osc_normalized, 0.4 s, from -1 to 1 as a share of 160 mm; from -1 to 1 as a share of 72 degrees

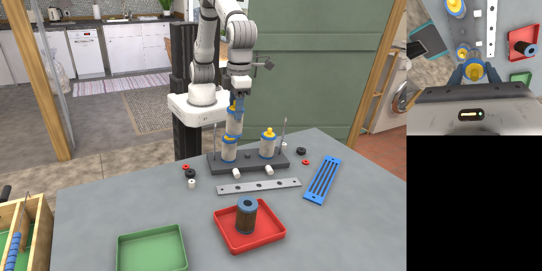R 593 -156 243, 0 -1 -100, 95 -31 0, 51. Camera 1187 -577 583, -76 40 -51, 46 89 0

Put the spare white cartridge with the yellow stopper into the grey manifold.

[-0.101, 0.430, -0.212, 0.000, 0.000, 0.000, 0.24]
